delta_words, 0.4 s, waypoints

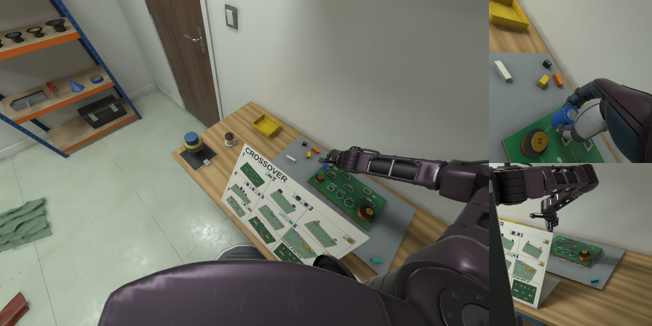R 350 588 363, 0 100 0, 36 0 93, 24, tips 13 20 104, 20 56 105, 6 56 105, -8 33 49, -18 33 44. Base. Camera 694, 0 84 54, 100 0 0

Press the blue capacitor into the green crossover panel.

R right 55 down 7 near 96 cw 3 close 14t501512497i499494498m500495498r499501499l500501499 B500500500
